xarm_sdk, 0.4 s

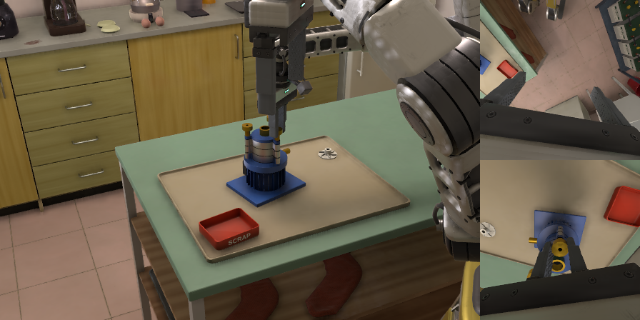R 505 -289 191, 0 0 -100, 20 98 0, 24. L 321 245 530, 0 0 -100, 0 100 0, 110. Base. Camera 110 899 804, 34 -81 -49, -93 -37 -3
right.set_servo_cartesian([504.8, -289.3, 191.3, 180.0, 0.0, 168.5])
right.set_gripper_position(188)
left.set_servo_cartesian([320.7, 244.9, 529.5, -179.9, 0.0, -180.0])
left.set_gripper_position(850)
base.move(0.0, 0.0, 0.0)

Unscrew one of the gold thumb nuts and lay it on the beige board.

right.set_servo_cartesian([505.2, -290.7, 191.3, 180.0, 0.0, 201.4])
right.set_gripper_position(138)
left.set_servo_cartesian([320.7, 244.5, 529.7, -180.0, 0.0, -180.0])
base.move(-0.1, 0.1, 0.0)
